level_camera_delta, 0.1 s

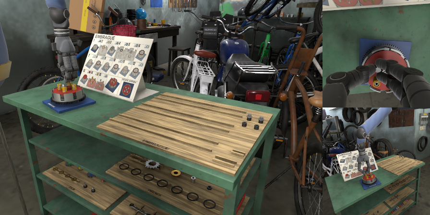R -412 290 1088, 0 100 1, 70 1 -71, 0, tips 0 -12 176, 15 7 177, -15 11 177. Base. Camera 403, 0 37 93, 100 0 0

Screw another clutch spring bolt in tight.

R502503500500555500500t500507497i500497499m500496499 B500500500
